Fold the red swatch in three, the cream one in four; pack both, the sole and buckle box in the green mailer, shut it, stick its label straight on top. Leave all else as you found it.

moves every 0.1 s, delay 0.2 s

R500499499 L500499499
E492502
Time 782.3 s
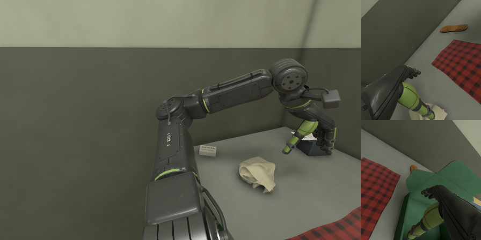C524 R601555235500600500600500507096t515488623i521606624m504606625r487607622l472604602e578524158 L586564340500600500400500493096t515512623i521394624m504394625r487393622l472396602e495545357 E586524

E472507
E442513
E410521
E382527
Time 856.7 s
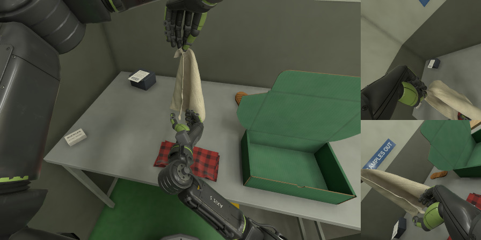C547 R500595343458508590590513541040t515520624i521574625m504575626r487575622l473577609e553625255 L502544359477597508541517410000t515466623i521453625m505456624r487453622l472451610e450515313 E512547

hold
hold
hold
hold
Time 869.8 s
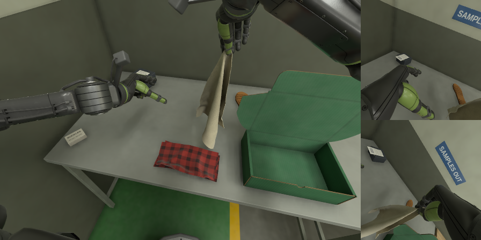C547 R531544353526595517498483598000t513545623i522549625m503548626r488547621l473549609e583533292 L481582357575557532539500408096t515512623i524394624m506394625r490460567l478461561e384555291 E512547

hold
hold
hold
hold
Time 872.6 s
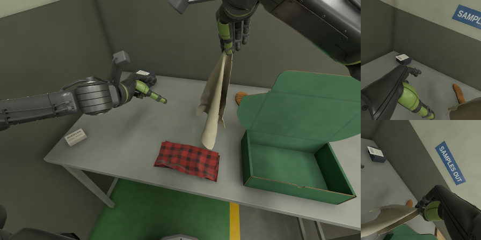C547 R531544353526595517498483598000t513545623i522549625m503548626r488547621l473549609e583533292 L481582357575557532539500408096t515512623i524394624m506394625r490460567l479461560e384555291 E512547

L506505496502500497500t500488501i500507501m500507500
L512513493503501492500t500483501i500512501m500512500
R501499498 L521524490504503485500t500485501i500513500m500512500
L527532486506504480500t500487500i500511500m500512500e507533503
L524529486505504482500t500486500i500512500m500512500e509531503
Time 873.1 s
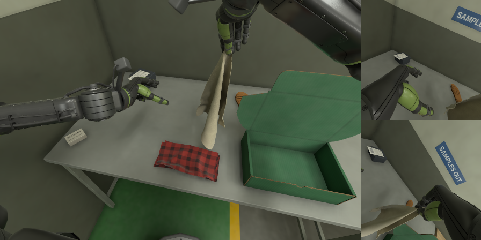C547 R531544353526595517498483598000t513545623i522549625m503548626r488547621l473549609e583533292 L486587355582546532537498407077t515497624i524406625m506404625r490460567l479461560e385561291 E512547

L518519489504503487500t500487500i500512500m500512500e508527501
L516514491504503489500t500495500i500511500m500512500e508533496
L515515492503503490500t500497500i500505500m500510500e508544488
L514516492502502490500t500498500i500505500m500505500e510551481
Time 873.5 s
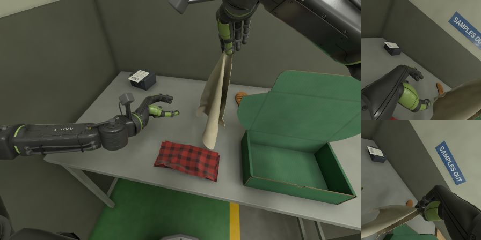C547 R531544353526595517498483598000t513545623i522549625m503548626r488547621l473549609e583532292 L495596350592526530533496406050t515484624i524419625m506417625r490460567l479461560e388575291 E512547

L512516493502501490500m500503500e513551477
L510513494502501492500t500497500i500503500m500502500r500499499l500500499e512542478
L506507495t500500499i500501500m500501500
L502501497501500499500t500499500
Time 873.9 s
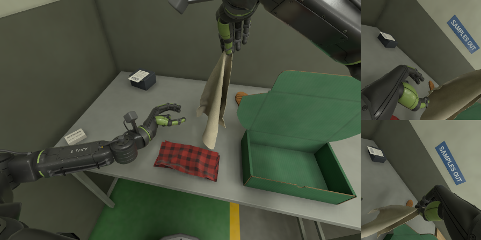C547 R531544353526595517498483598000t513545623i522549625m503548626r488547621l473549609e583532292 L501603347596510528528495404041t515481624i524426625m506425625r490460566l479461560e393596282 E512547

L501499499
hold
hold
hold
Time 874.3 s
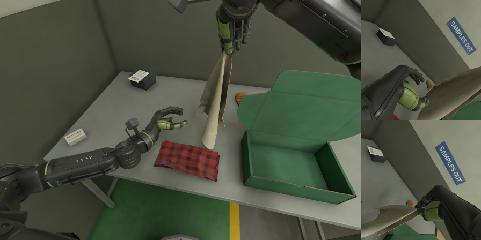C547 R531544353526595517498483598000t513545623i522549625m503548626r488547621l473549609e583532292 L501604347596509528528495404040t515480624i524426625m506426625r490460566l478461559e394597281 E512547

hold
R502499499
hold
hold
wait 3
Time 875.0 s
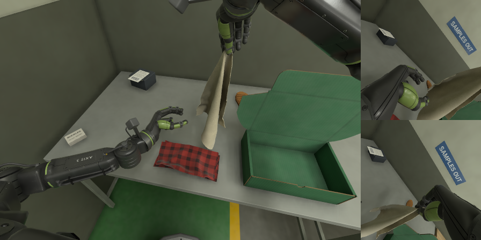C547 R531544353526595517498483598000t513545623i522549625m503548626r488547621l473549609e583532292 L501604347596509528528495404040t515480624i524426625m506426625r490460566l478461559e394597281 E512547

hold
hold
hold
hold
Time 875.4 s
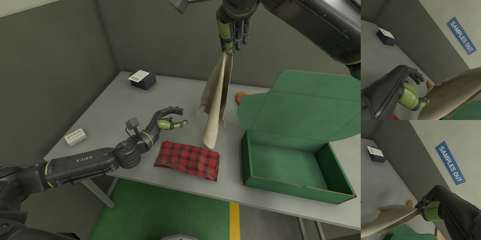C547 R531544353526595517498483598000t513545623i522549625m503548626r488547621l473549609e583532292 L501604347596509528528495404040t515480624i524426625m506426625r490460566l478461559e394597281 E512547

hold
hold
hold
L506499500499497501500
L512500501498494501500e515513505
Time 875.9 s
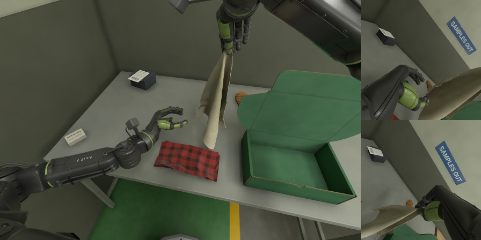C547 R531544353526595517498483598000t513545623i522549625m503548626r488547621l473549609e583532292 L501604347596509528528495404040t515480624i524426625m506426625r490460566l478461559e394597281 E512547

L519501502497491502500e527522506
L523502504496490503500e535527506
L523501506497493502500e535525504
L520501508498496501500e529519501
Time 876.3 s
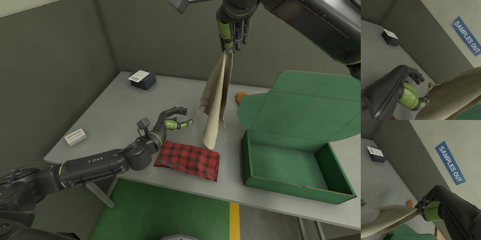C547 R531544353526595517498483598000t513545623i522549625m503548626r488547621l473549609e583532292 L510604349591513540541492409040t515480624i524426625m506426625r490460566l478461559e404606284 E512547

L517501510e525515500
L515501510e523514499
L512500507e518511499
L509499504e512507499
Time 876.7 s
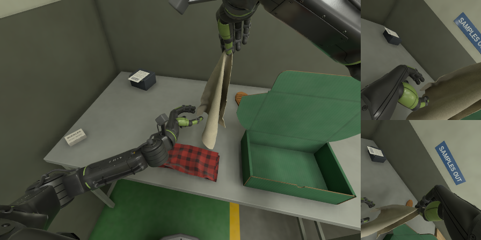C547 R531544353526595517498483598000t513545623i522549625m503548626r488547621l473549609e583533292 L516606354590514542543491410040t515480624i524426625m506426625r490460566l478461559e416613284 E512547

L504499502e506503500
hold
hold
hold
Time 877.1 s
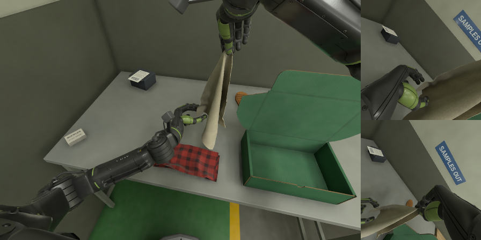C547 R531544353526595517498483598000t513545623i522549625m503548626r488547621l473549609e583533292 L518605355590514542543491410040t515480624i524426625m506426625r490460566l478461559e419615284 E512547

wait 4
Lt500495500i500505500m500505500
hold
L500499499i500505500m500505500
Lt500496500i500505500m500505500
Lt500496500i500505500m500505500
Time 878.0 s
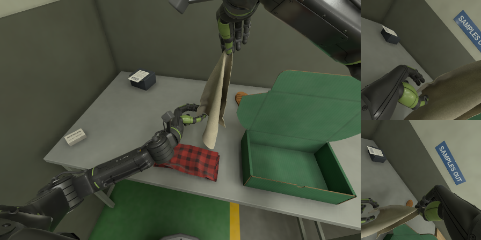C547 R531544353526595517498483598000t513545623i522549625m503548626r488547621l473549609e583533292 L518605355590514542543491410030t515476624i524431625m506431625r490460566l478461559e419615284 E512547

Lt500496500i500505500m500505500
Lt500496500i500506500m500505500
Lt500495500i500506500m500505500
Li500506500m500505500
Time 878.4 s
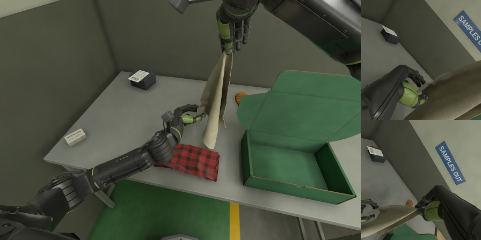C547 R531544353526595517498483598000t513545623i522549625m503548626r488547621l473549609e583533292 L518605355590514542543491410018t515471624i524438626m506437625r490460566l478461559e419615284 E512547

Lt500495500i500506500m500505500
Lt500495500i500506500m500505500
Lt500495500i500506500m500505500
Lt500495500i500506500m500505500
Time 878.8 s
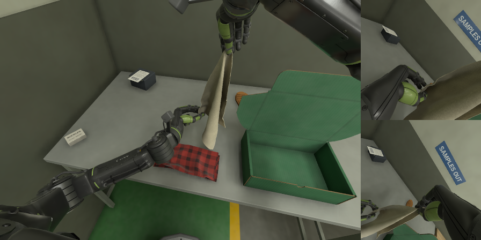C547 R531544353526595517498483598000t513545623i522549625m503548626r488547621l473549609e583533292 L518605355590514542543491410006t515465625i524445626m506444625r490460566l478461559e419615284 E512547

Lt500495500i500507499m500505500
Lt500495500m500505500
Lt499494500m500506500
Lt500493498i499504499m500503498
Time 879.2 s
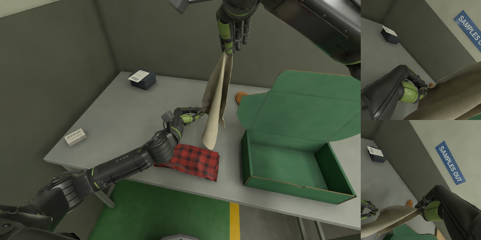C547 R531544353526595517498483598000t513545623i522549625m503548626r488547621l473549609e583533292 L518605355590514542543491410000t515463625i525451625m506448626r490460566l478461559e419615284 E512547

Lt501484495i497507497m499507496r500500498l501499499
Lt503476491i496510496m499511494r500500497l501499497
Lt503474489i495512495m499513493
L499498498r500500497l501500497
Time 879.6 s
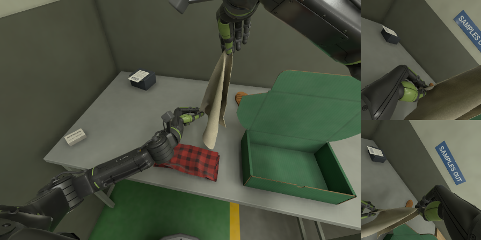C547 R531544353526595517498483598000t513545623i522549625m503548626r488547621l473549609e583533292 L518605355590514542543491410000t514461625i524452625m507449626r490459564l479461558e419615284 E512547

L497495495r500500497
L493492492m503509495l500500498
L490489488r500500497l500500498
L490489488l500500498
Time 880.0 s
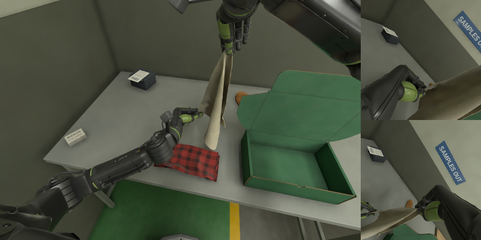C547 R531544353526595517498483598000t513545623i522549625m503548626r488547621l473549609e583533292 L516604354590514542543491410000t512460625i521451625m503451625r490460561l479460555e417614283 E512547

L492492491m501510494r500499497l500499498
L496494494l500499498
Lr500499498
Lr500499499l500499499
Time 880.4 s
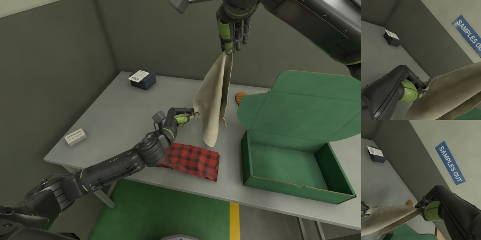C547 R531544353526595517498483598000t513545623i522549625m503548626r488547621l473549609e583533292 L513600350590514542543491410000t513461625i521452625m508450625r490459557l478459552e414613282 E512547

L501499499r500499499l500499499
Lr500499499
Lr500499499
hold
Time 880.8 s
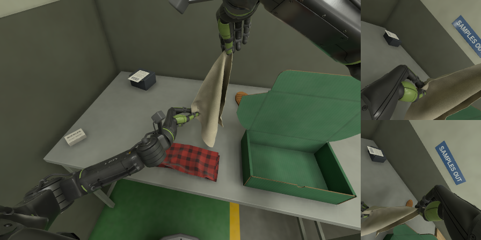C547 R531544353526595517498483598000t513545623i522549625m503548626r488547621l473549609e583533292 L513600350590514542543491410000t513461625i521452625m508450625r490458556l478458551e413613282 E512547

hold
hold
hold
hold
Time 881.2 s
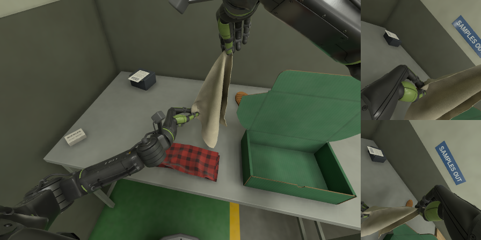C547 R531544353526595517498483598000t513545623i522549625m503548626r488547621l473549609e583533292 L513600350590514542543491410000t513461625i521452625m508450625r490457556l478458551e413613282 E512547

hold
hold
hold
hold
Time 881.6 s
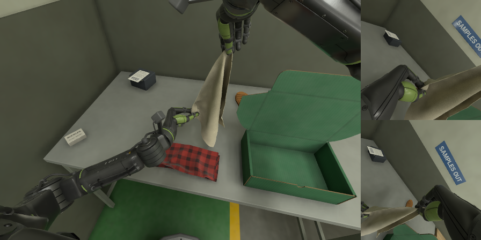C547 R531544353526595517498483598000t513545623i522549625m503548626r488547621l473549609e583533292 L513600350590514542543491410000t513461625i521452625m508450625r490457556l478458551e413613282 E512547

hold
hold
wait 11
R499501499500500501500 L493497501501502504500
R498505499499500502500 L483495504501505509500e475476511
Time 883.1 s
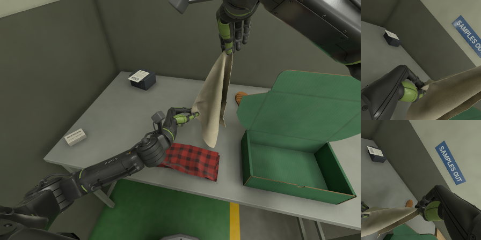C547 R531544353526595517498483598000t513545623i522549625m503548626r488547621l473549609e583533292 L513600350590514542543491410000t513461625i521452625m508450625r490457556l478458551e413613282 E512547

R495510500499501503500 L471492509502508515500e460458515
R493514501499501505500 L462490513502511521500e452442515
R492517502499501506500 L458486514502513525500e453432512
R493518502499502506500 L459483513502514526500e461432506
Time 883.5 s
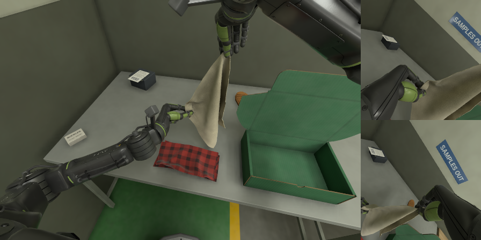C547 R529547353522596516500484599000t513545623i522549625m503548626r488547621l473549609e583536293 L503599353589529534536500407000t513461625i521452625m508450625r490457556l478458551e397596287 E512547

R493519502499502506500 L459480514502514527500e469435501
R493519501499501506500 L462478513502514528500
R493519501499501507500 L465475513503515529500
R492519502499501507500 L470473512503516529500
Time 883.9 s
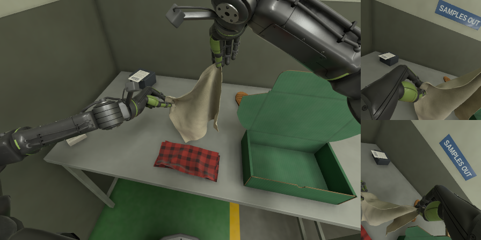C547 R525557355513598513504486599000t513545623i522549625m503548626r488547621l473549609e583542294 L482593360573566517510514402000t512461625i521453625m508450625r490457556l478458551e384569288 E512547

R492519503498502507500 L474472511502516529500
R492519502498502507500 L478471510502515529500
R492519502499502507500 L483470509502515528500
R493519502499501506500 L486471507502515527500
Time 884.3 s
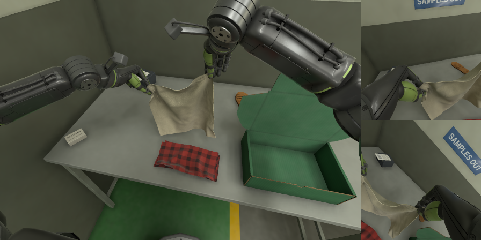C547 R521565356504599511507489599000t513545623i522549625m503548626r488547621l473549609e582549295 L470584365546589508484516403000t512461625i521453625m508450625r490457556l478458551e385557291 E512547

R495514501500501505500 L491478505502512521500
R497508500500501503500 L495485503502508514500
R499503499 L498492500501503507500
hold
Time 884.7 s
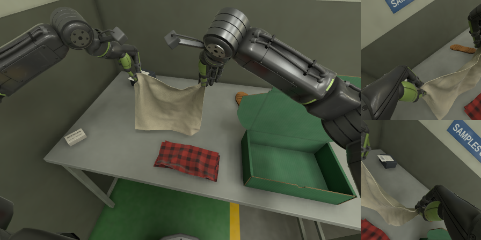C547 R517573357496599510510491599000t513545623i522549625m503548626r488547621l473549609e582554295 L462573368514599504461509408000t512461625i521453625m508450625r490457556l478458551e390551298 E512547

hold
hold
hold
hold
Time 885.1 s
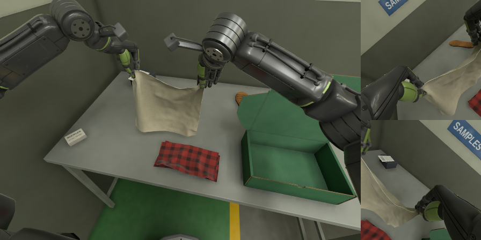C547 R517573358496599509510491599000t513545623i522549625m503548626r488547621l473549609e582554296 L462572369510599505459508409000t512461625i521453625m508450625r490457556l478458551e391551299 E512547

hold
L502499499
hold
hold
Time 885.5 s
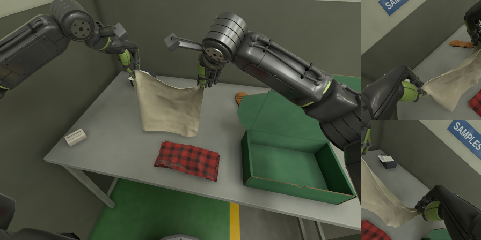C547 R517573358496599509510491599000t513545623i522549625m503548626r488547621l473549609e582554296 L462572369510599505459508409000t512461625i521453625m508450625r490457556l478458551e391551299 E512547

hold
hold
hold
hold
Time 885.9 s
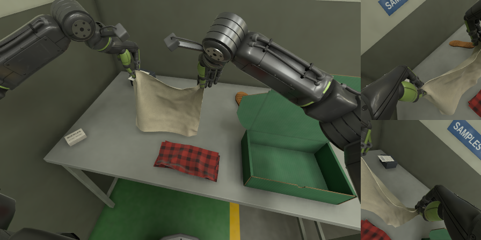C547 R517573358496599509510491599000t513545623i522549625m503548626r488547621l473549609e582554295 L462573369510599505459508409000t512461625i521453625m508450625r490457556l478458551e391551299 E512547

hold
hold
hold
hold
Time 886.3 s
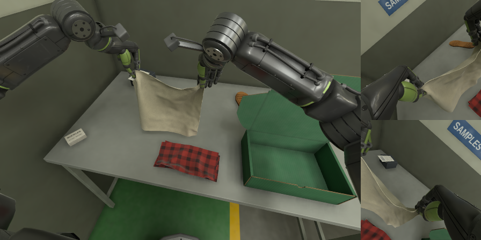C547 R517573358496599509510491599000t513545623i522549625m503548626r488547621l473549609e582554296 L462573369510599505459508409000t512461625i521453625m508450625r490457556l478458551e391551299 E512547

hold
hold
hold
hold
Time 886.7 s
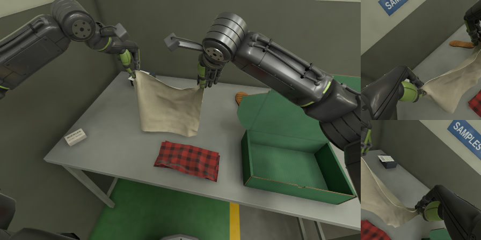C547 R517573358496599509510491599000t513545623i522549625m503548626r488547621l473549609e582554296 L462573369510599505459508409000t512461625i521453625m508450625r490457556l478458551e391551299 E512547

hold
hold
hold
hold
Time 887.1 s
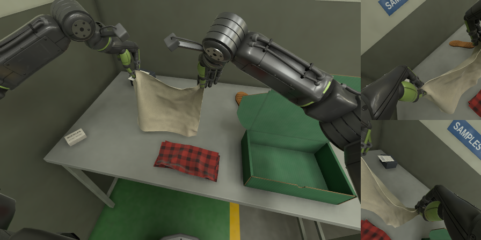C547 R517573358496599509510491599000t513545623i522549625m503548626r488547621l473549609e582554296 L462573369510599505459508409000t512461625i521453625m508450625r490457556l478458551e391551299 E512547

hold
hold
hold
hold
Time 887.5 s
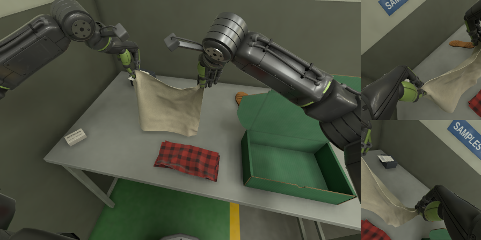C547 R517573358496599509510491599000t513545623i522549625m503548626r488547621l473549609e582554296 L462573369510599505459508409000t512461625i521453625m508450625r490457556l478458551e391551299 E512547

hold
R502503500 L500503500
R503508502 L500508503
R506514505 L499516507
R507519508 L499522510
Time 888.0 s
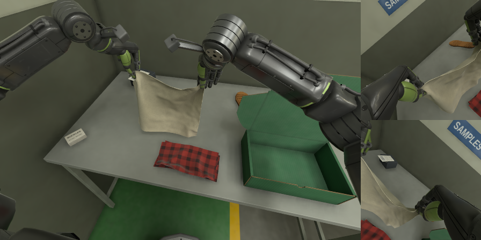C547 R518576359496599509510491599000t513545623i522549625m503548626r488547621l473549609e582556295 L462575370510599505459509409000t512461625i521453625m508450625r490457556l478458551e391552299 E512547

R507523513501500501500e503510498 L501524515502500500500e502506503
R507523518502500501500 L503523519503500499500
R507522521503500500500 L504522521503500499500
R505522521504500500500 L505523522503500499500
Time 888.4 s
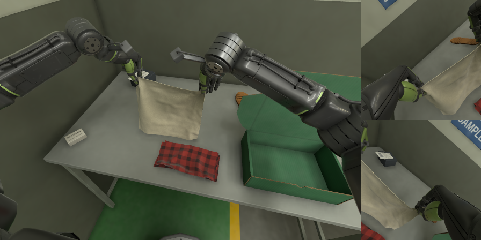C547 R521585365495599510510490599000t513545623i522549625m503548626r488547621l473549609e583560295 L462585377511599507459510409000t512461625i521453625m508450625r490457556l478458551e392555300 E512547

R505523522504500500500 L506522523503500499500
R506522522504500500500 L506521522503500499500
R506521522503501500500 L505521522503500499500
R505521522503501500500 L505521522503499499500
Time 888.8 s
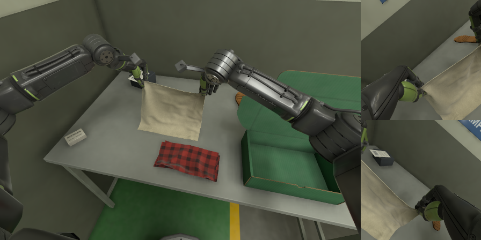C547 R523595375496599515510485598000t513545623i522549625m503548626r488547621l473549609e581566294 L464596387512599510459514410000t512461625i521453624m508450625r490457556l478458551e397560304 E512547

R505522523503500500500 L506522523503499499500
R506522523 L506521523
R506521523502500500500 L506521523502500499500
R506520523 L506521523
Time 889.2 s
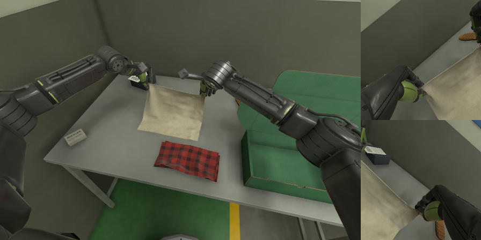C547 R525606386496598518510482598000t513545623i522549625m503548626r488547621l473549609e576570295 L466606398514598513460518410000t512461625i521453624m508450625r490457556l478458551e404565308 E512547

R505520522502500500500 L506520522502500500500
R505519521502500500500 L506518521502500500500
R504514516502500500500e479498504 L504514516
R503508510e484495503 L503508509
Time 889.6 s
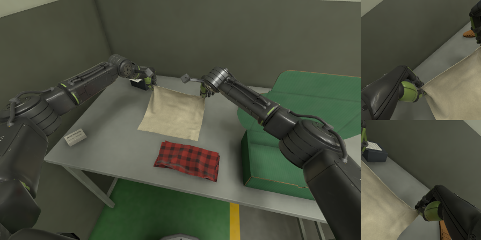C547 R527616397497598520510480598000t513545623i522549625m503548626r488547621l473549609e567572296 L469616410514598515460520410000t512461625i521453624m508450625r490457556l478458551e415569313 E512547

R502502504e490497502 L502502503
L501499500
L501498498501500500500
hold
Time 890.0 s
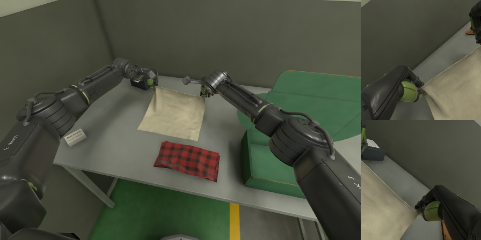C547 R528618400497598521510479597000t513545623i522549625m503548626r488547621l473549609e563571297 L469618412514598516460520410000t512461625i521453624m508450625r490457556l478458551e419570314 E512547

hold
hold
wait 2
L500498497
hold
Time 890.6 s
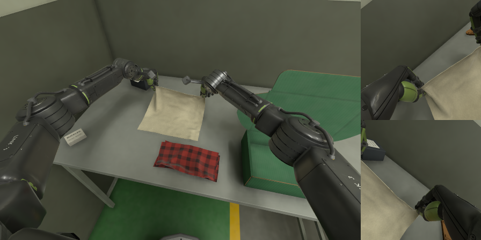C547 R528618400497598521510479597000t513545623i522549625m503548626r488547621l473549609e563571297 L469618412515598516460521411000t512461625i521453624m508450625r490457556l478458551e418570314 E512547

hold
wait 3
R499500493501501500500 L499500494501500499500e495498498
R496502486502501500500 L496501487502500499500e486500494
R492504476503501500500 L491503479503500499500
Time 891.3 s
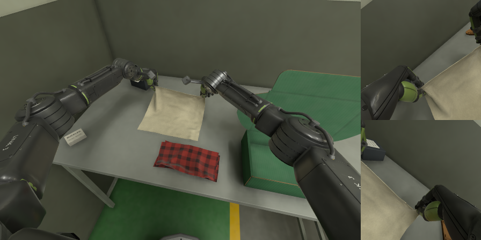C547 R528618400497598521510479597000t513545623i522549625m503548626r488547621l473549609e564571297 L469618411515598516460521411000t512461625i521453624m508450625r490457556l478458551e417570314 E512547

R489506469504501500500 L489506472504501498500
R488507466505501500500 L488508469504501498500
R487507466505501500500 L488507469504501498500
R488509466505502500500 L488508469504501498500
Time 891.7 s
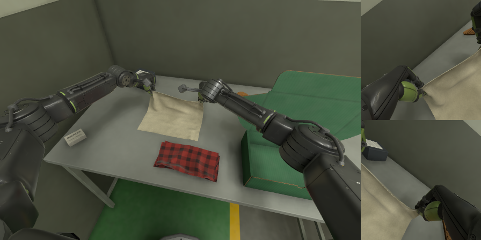C547 R523621389498596526512474596000t513545623i522549625m503548626r488547621l473549609e574577294 L465621402517596521460526412000t512461625i521453624m508450625r490457556l478458551e404573306 E512547

R488510467505502500500e508513493 L488510469504501498500
R490512469505501499500 L490513471505500497500
R491515471506501499500 L491516473507500497500
R493519475508501499500 L493518476508500497500
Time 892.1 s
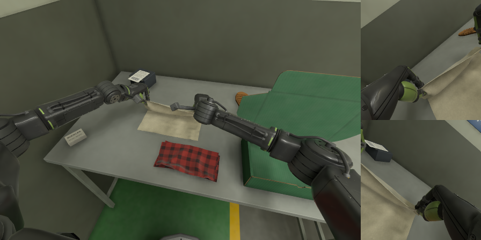C547 R517626374499593536514465593000t513545623i522549625m503548626r488547621l473549609e578584290 L459626388521594528461535415000t512461625i521454624m508450625r490457556l478458551e392575295 E512547

R495522477509500499500 L495522477508500496500
R496522479509500499500 L496523479508500496500
R496521480508500499500e497517490 L496522481508499496500
R497519484507501499500e496514492 L497520484507499497500
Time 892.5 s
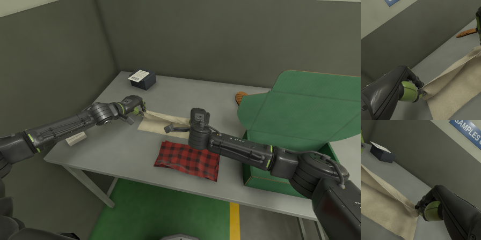C547 R515635365501588547514453587000t513545623i522549625m503548626r488547621l473549609e579593285 L457635379527588539463547420000t512461625i521454624m508450625r490457556l478458551e388585283 E512547

R498516488506501500500e495513492 L497517487505500498500
R498512491505500500500e496510494 L498513491504500498500
R499507494 L498508495
R500504496501500500500 L500504497
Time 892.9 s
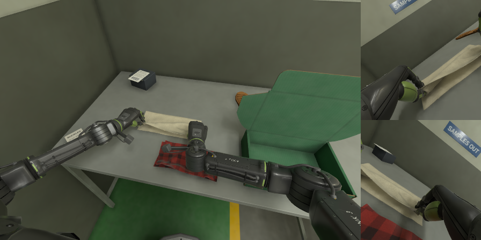C547 R514642360502584555514446583000t513545623i522549625m503548626r488547621l473549609e578599282 L455642374530584546466554423000t512461625i521454624m508450625r490457556l478458551e389597273 E512547

L501499498501500500500
hold
L501499499
hold
